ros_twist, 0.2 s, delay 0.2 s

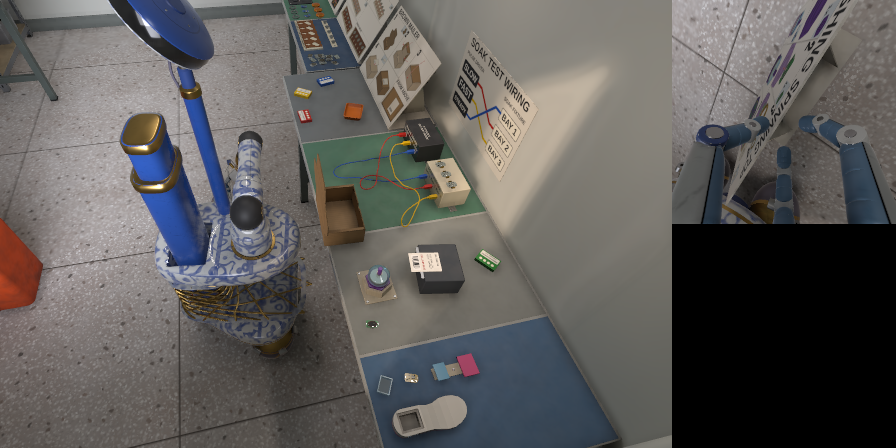R -109 528 278, -33 -7 -94, 93 17 -34, 39, tips 0 -27 146, 24 14 146, -23 14 146. Base. Camera 273 -845 1808, 6 60 -80, 100 -5 4

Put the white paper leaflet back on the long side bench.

twist: {linear: {x: -0.064, y: -0.012, z: -0.110}, angular: {x: 0.00, y: 0.00, z: 0.00}}
gripper: {position: 0.027}
thumb: {thumb_x: 0.000, thumb_y: 0.012, thumb_z: 0.000}
index: {index_x: -0.010, index_y: -0.005, index_z: 0.000}
middle: {middle_x: 0.010, middle_y: -0.008, middle_z: 0.000}
cmd_vel: {linear: {x: 0.000, y: 0.000}, angular: {z: 0.00}}
